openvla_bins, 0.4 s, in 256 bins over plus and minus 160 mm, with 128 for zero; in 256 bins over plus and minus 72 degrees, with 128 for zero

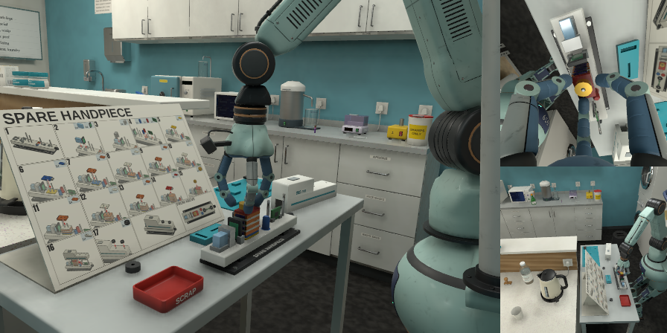R -8 66 743, -5 97 22, -17 -23 96, 38, tips 0 -27 146, 24 14 147, -23 14 146. Base. Camera 327, 4 -98 -22

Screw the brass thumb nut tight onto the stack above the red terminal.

128 128 128 128 120 126 40 128 131 128 125 126 128 131 126 128 128 128 128
